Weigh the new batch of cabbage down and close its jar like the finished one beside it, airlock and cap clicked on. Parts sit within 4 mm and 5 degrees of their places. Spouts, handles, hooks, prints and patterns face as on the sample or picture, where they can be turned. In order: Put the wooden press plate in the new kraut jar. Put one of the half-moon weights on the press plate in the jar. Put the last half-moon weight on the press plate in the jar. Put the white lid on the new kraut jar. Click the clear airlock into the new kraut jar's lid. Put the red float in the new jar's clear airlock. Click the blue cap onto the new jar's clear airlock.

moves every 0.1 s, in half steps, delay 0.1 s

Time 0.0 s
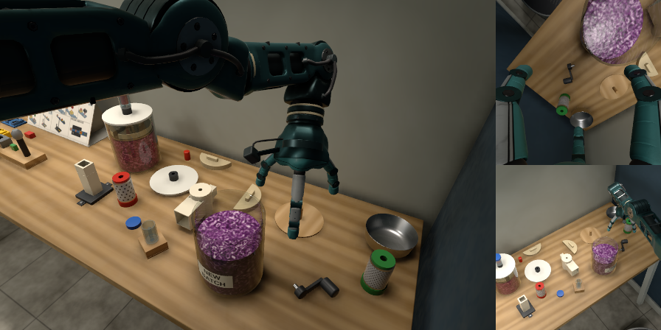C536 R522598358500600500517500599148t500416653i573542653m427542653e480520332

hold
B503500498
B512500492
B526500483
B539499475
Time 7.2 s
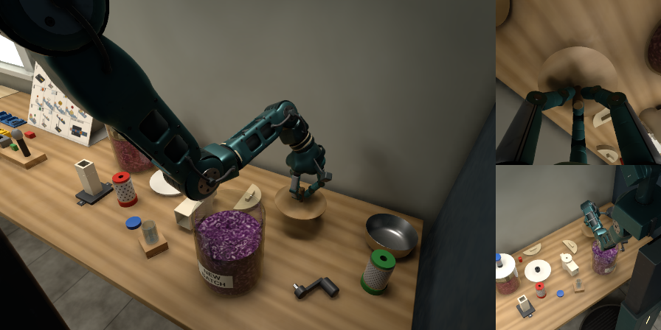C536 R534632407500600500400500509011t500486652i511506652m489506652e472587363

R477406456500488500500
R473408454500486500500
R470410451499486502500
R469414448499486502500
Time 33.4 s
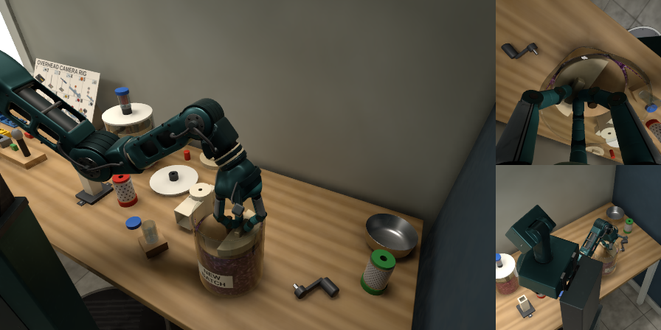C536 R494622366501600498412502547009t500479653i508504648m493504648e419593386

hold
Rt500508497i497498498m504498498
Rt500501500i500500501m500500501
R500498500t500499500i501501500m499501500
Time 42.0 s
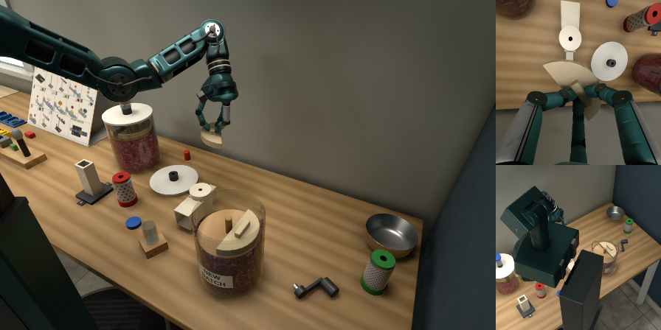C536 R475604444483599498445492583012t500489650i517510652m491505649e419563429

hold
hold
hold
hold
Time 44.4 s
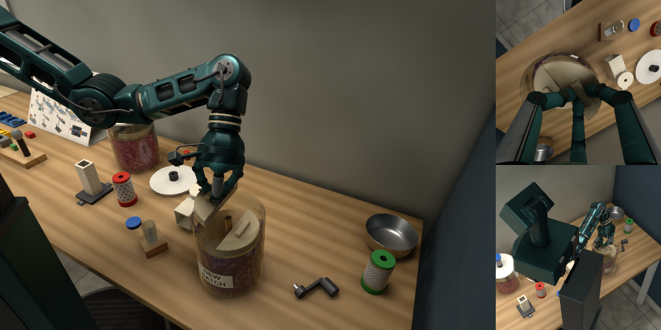C536 R482607372485599508499492600012t500489650i517510652m491505649e426563391

R500500500502502501500
R502502501505504504500
R503506499505506504500
R501512498
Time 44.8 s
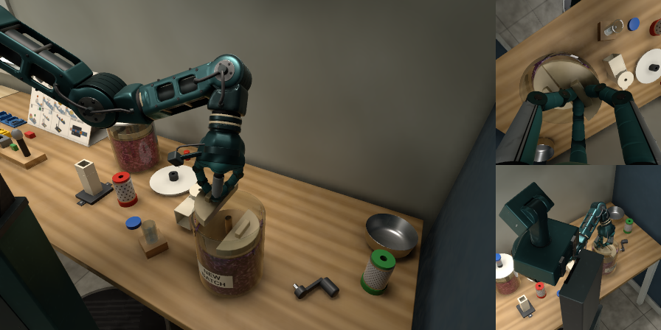C536 R482607373484598510501490599012t500489650i517510652m491505649e428561390

R498526499
R498538499
R497550501
R500554500
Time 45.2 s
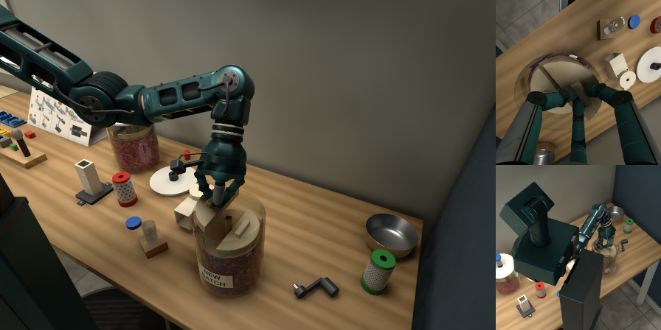C536 R482614372483598511503489599012t500489650i517510652m491505649e427562390

R500550500
R500536500
R498524499
R500516500
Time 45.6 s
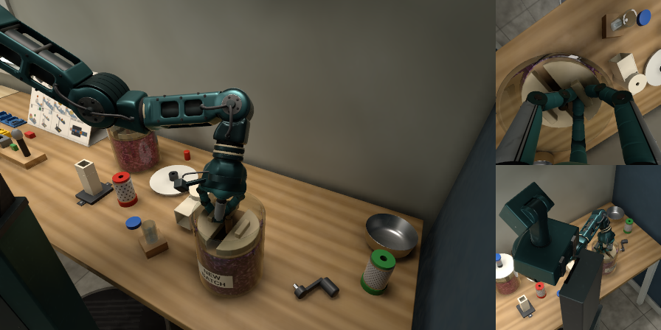C536 R482624372483598511503489599012t500489650i517510652m491505649e427563390

R500508500
hold
hold
Rt500504497i483490491m509495495
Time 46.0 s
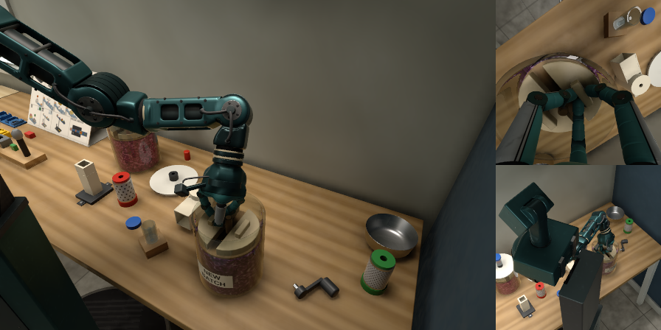C536 R482625372484598511503489599011t500489649i518510652m491505649e427562390

R500500500t500498500i491495495m501500499
R500498500t500490503i499500499m492505503
R500496500t500488503i502501500m489507503
R500496500t500487504i502501500m488507504
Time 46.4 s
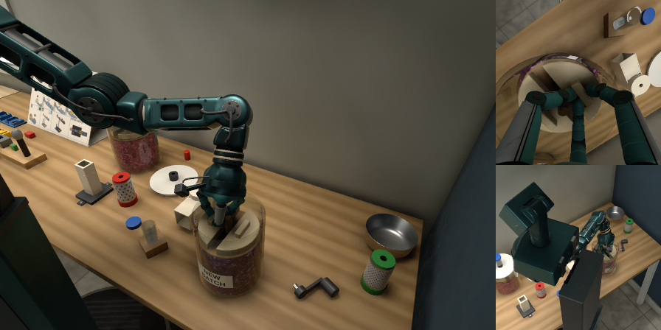C536 R482625372483598511503489599017t500486650i519511653m488507650e427562390

Rt500489503i502501500m493504502
Rt500492502
Rt500493502
hold
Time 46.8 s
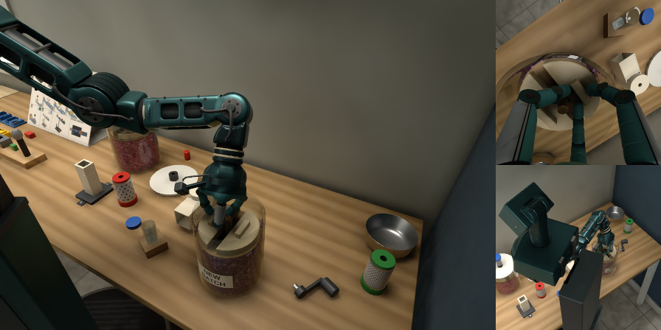C536 R482624373483598511503490599032t500475652i521512653m479512653e427562390

hold
hold
R498474499t500496501m501500500
R499446502t500493501i502501500m498501500
R497428507499490497500t500494500i506504500m494504500
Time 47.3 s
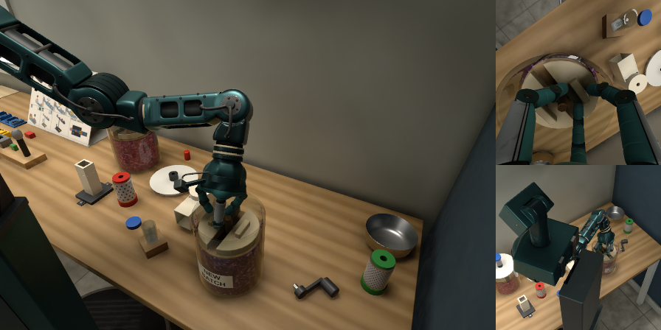C536 R482619373483598511503490599035t500471653i521512653m479512653e427563390

R491432520497478496500t500497499
R479452545498468495500
R467474569496464494500t500501499
R457496590496462494500
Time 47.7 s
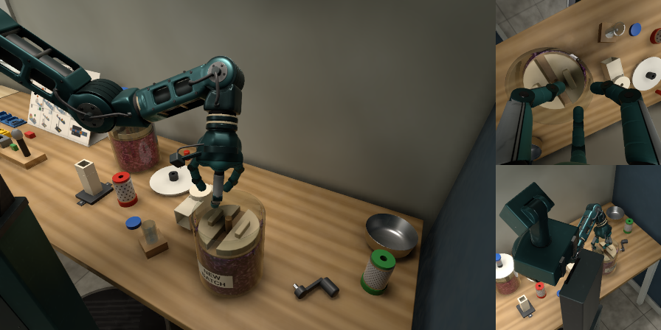C536 R479608380486599506483492598046t500468653i527515653m473515653e421570396

R450510600496464494500
R447522603498468495500
R445530602500472496500
R444534600500476496500
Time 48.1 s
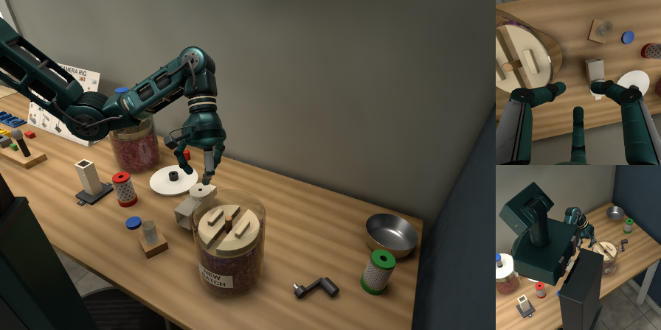C536 R467613404490600500458495591046t500469652i527516653m473516653e408580406

R445538598500478496500
R444540595502480496500
R444542595501480498500
R443544592501482498500
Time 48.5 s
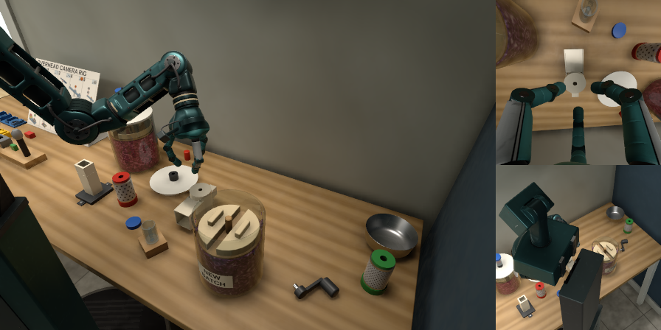C536 R457620421493600499447497585046t500469652i527516653m473516653e396586412

R443544592502482496500
R441546592504482497500
R441548592504482497500
R442554590502482496500
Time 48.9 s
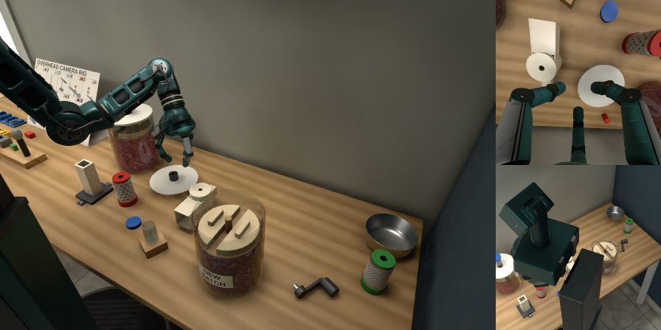C536 R446629440495600499436498577046t500469652i527516653m473516653e386589416

R446558585502482496500
R452568574502482496500
R459574563503482495500
R474566541503484495500
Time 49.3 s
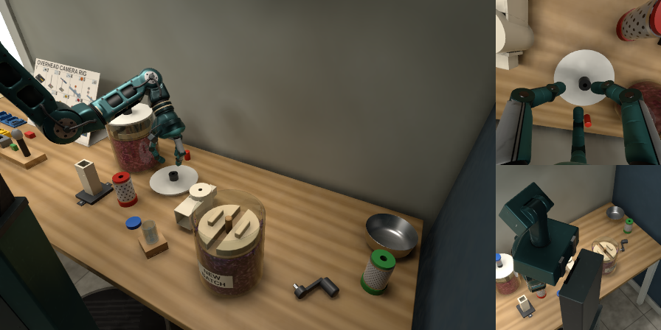C536 R436643456499600499427500568046t500469652i527516653m473516653e380590419

R489550519504488497500
R496528505
hold
hold
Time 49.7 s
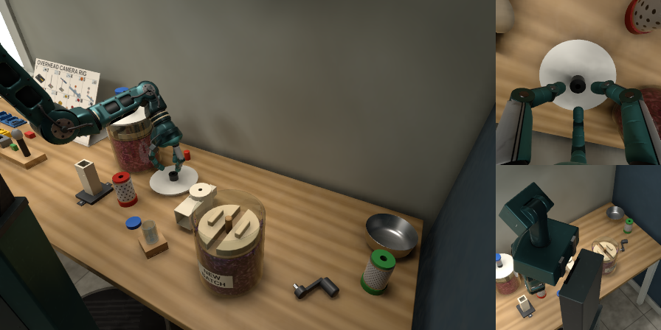C536 R434650458500600500423500564046t500469652i527516653m473516653e378591419

hold
R500516500
R502532501t500502500i497498500m503498500
R502542501t500508500i495497500m505497500
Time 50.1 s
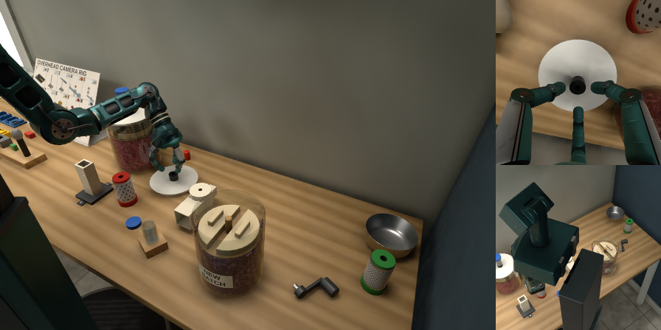C536 R434653458500600500423500564045t500469652i527515653m473515653e378590419

R502542501t500510500
R500536500t500505500i495497500m505497500
R500524500i498499500m502499500
R500512500t500505498i492496497m508495497
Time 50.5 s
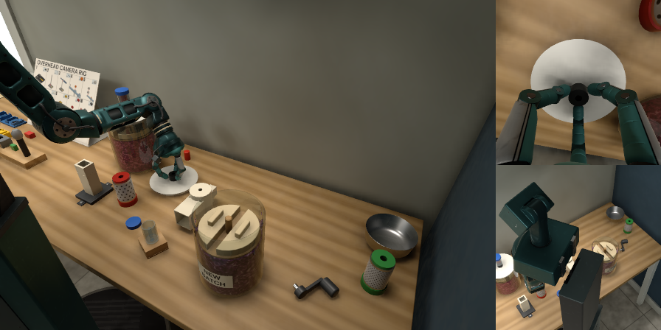C536 R434661458500600500423500564032t500476652i521512653m479512653e379590420

Rt500512495i485491492m516491492
Rt500517492i479488488m521488488
Rt500513495i484491492m516491492
Rt500511495m515491492
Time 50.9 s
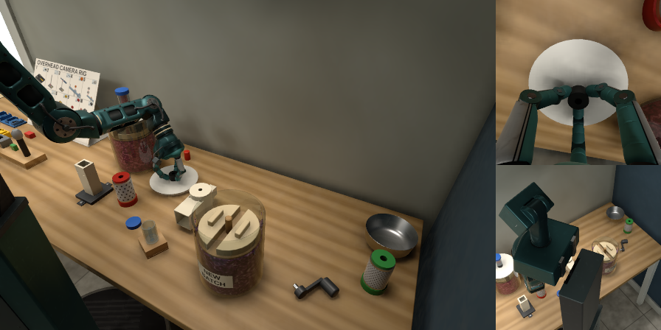C536 R434661458500600500423500564025t500480651i518511651m482510651e379590420

hold
Rt500511495
hold
R500496500
R500478500
R499456497
R500432480502500501500
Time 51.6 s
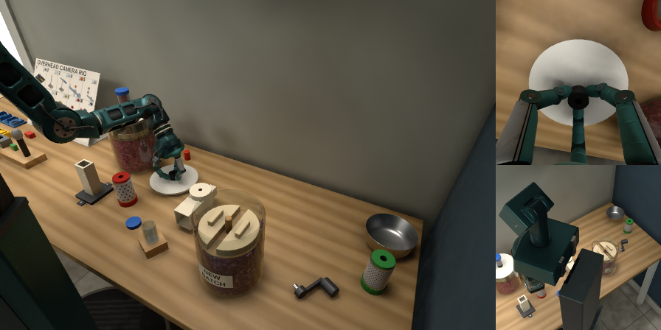C536 R434658458500600500423500564025t500479651i518511651m482510651e379590419

R502418459
R505416438501500503500t500513494i483490491m517490491
R511422426501500503500t500515493i481489489m520489489
R520422425501500503500t500517492i478488488m522487487
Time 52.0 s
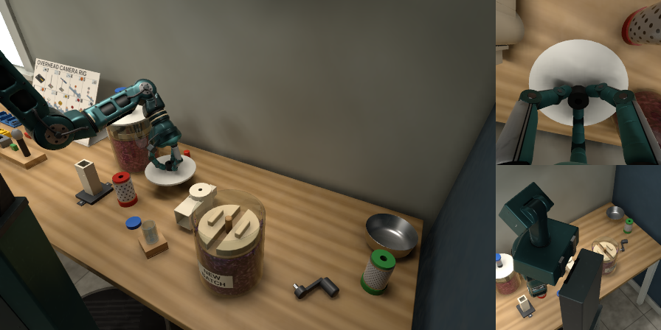C536 R435642449499600501423498564025t500480651i518511651m482510651e376593412

R528418431499500502500
R535414441497500501500
R541412446
R546416444496500500500
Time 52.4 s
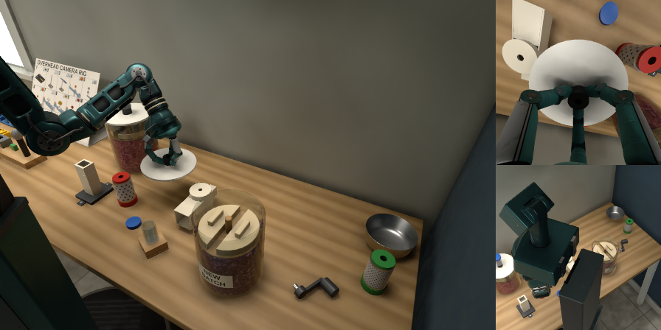C536 R441625436498600501423497564025t500480651i518510651m482510651e380592411

R549422439
R553434430
R556444423
R559458417
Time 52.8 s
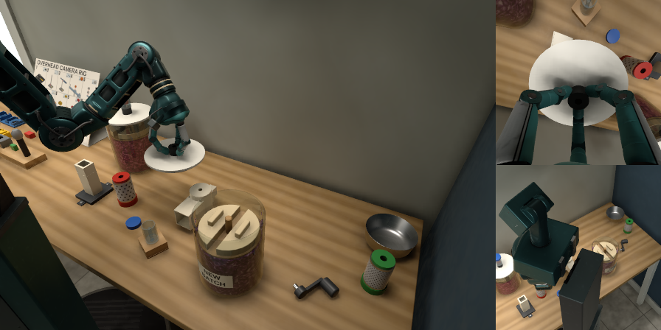C536 R451611422498600500423498564025t500480651i518510651m482510651e390589410

R563470415
R564482411
R562488410
R562492410499500497500
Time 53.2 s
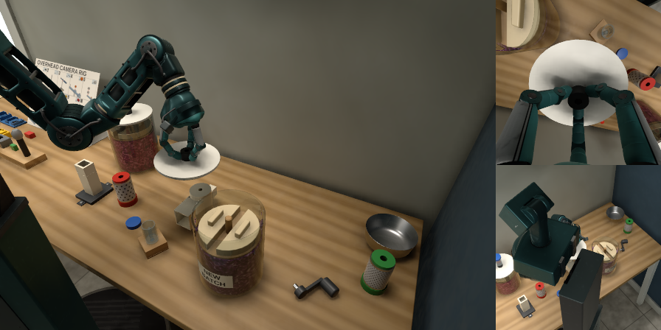C536 R465605402497600500423498564025t500480651i518510651m482510651e400585404

R564496411
R564500411502500496500
R562502410
R560504411
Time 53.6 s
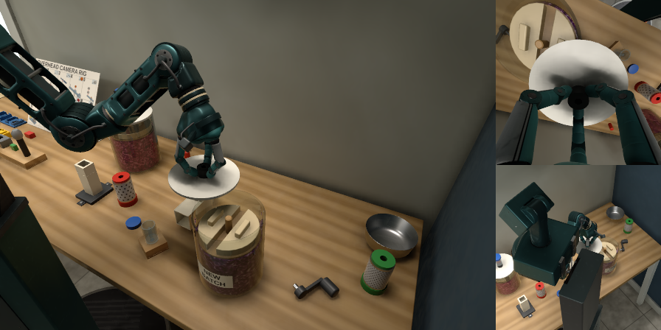C536 R478605383498600501423498564025t500480651i518510651m482510651e409580396

R556506418499500497500
R544510439
R530510461
R513506482499500497500
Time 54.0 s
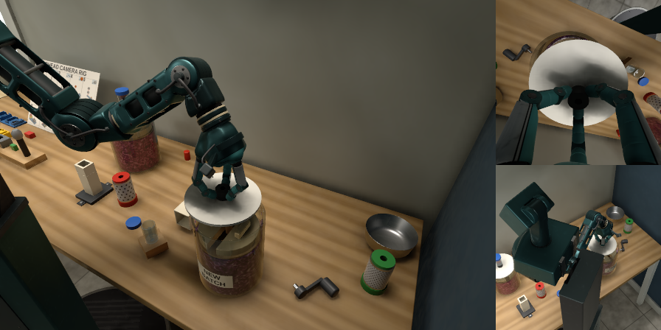C536 R488607370499600501423499564025t500480651i518510651m482510651e415575389

hold
hold
hold
hold
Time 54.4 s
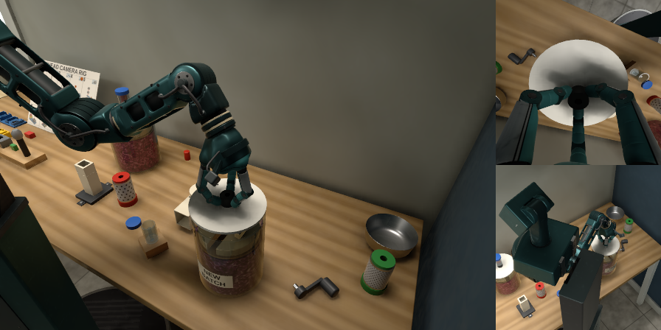C536 R488607369500600500423500564025t500480651i518510651m482510651e414575389

hold
R501502498
R501504498498500499500
R501510498
R500516500
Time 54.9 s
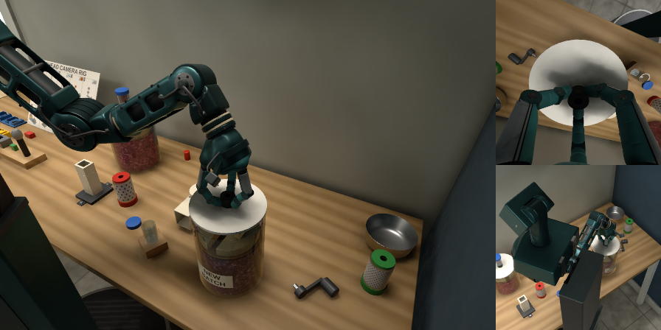C536 R488608369500600500423500564025t500480651i518510651m482510651e414575389

R498518499
R498518499
R500516500
R500516500
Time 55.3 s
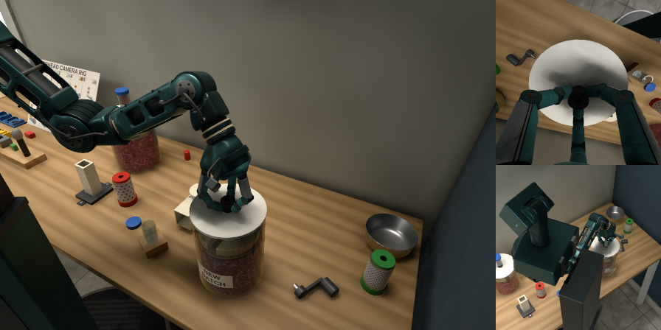C536 R488612369500600500423500564025t500480651i518510651m482510651e413576389

hold
hold
hold
R500502500
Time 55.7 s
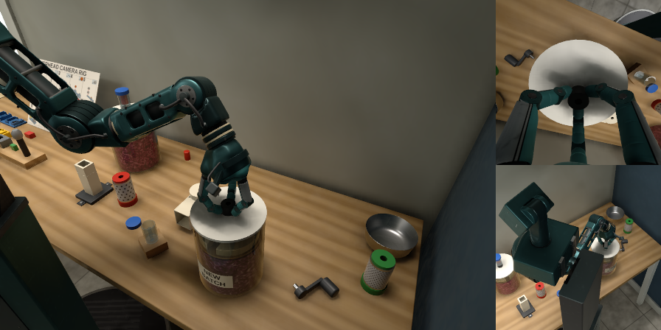C536 R488613369500600500423500564029t500478652i520511652m480511652e413577389

Rt500513494i484492492m517490491
Rt500504499i494497498m506496498
R500500500t500499500i501500500m499500500
Rt500499500
Rt500498500i501501500m499501500
Rt500498500i502501500m498501500
Rt500495500i504502500m496502500
Rt500495500i505503500m495503500
Rt500496500
R500494500t500497501
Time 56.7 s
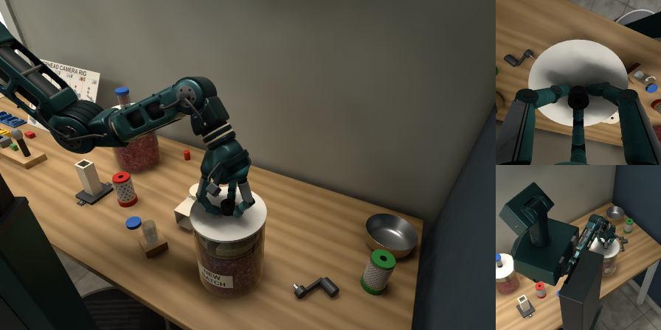C536 R488613369500600500423500564039t500472652i524514652m476514652e413577389

R500472500t500494501i504503501m495503501
R495450502
R464446510
R428462521m499501500
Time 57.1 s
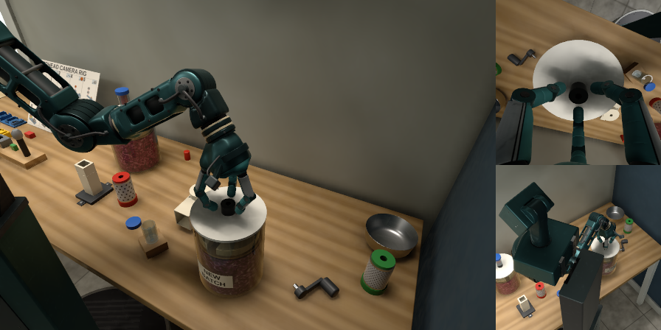C536 R486605369500600499423501564049t500467653i528516653m471516653e413576389

R400490528500502500500
R390512532
R390530532
R393538534
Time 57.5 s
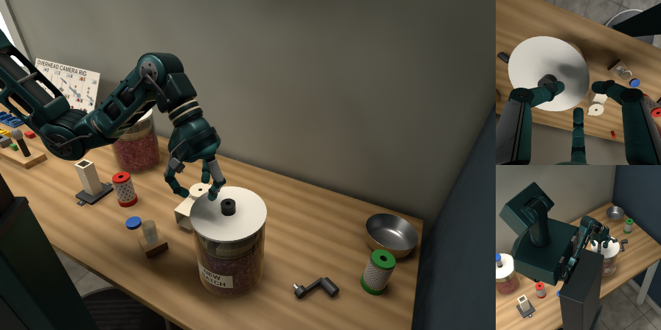C536 R468605375501600499424502565050t500467653i528516653m471517653e398587393

R398550534
R403558532
R410568531
R417576530
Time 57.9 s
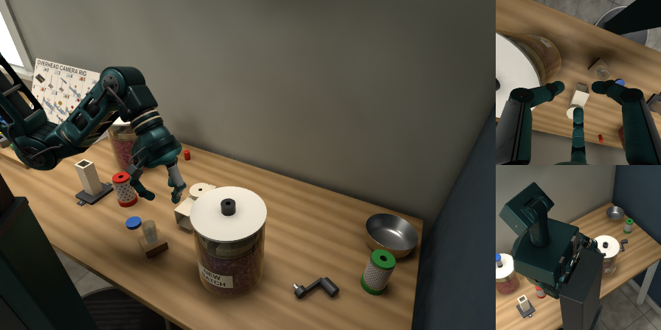C536 R446617382501600499424501565050t500467653i528516653m471517653e375594396

R433586526
R449588518502498501500
R471576510
R488556506
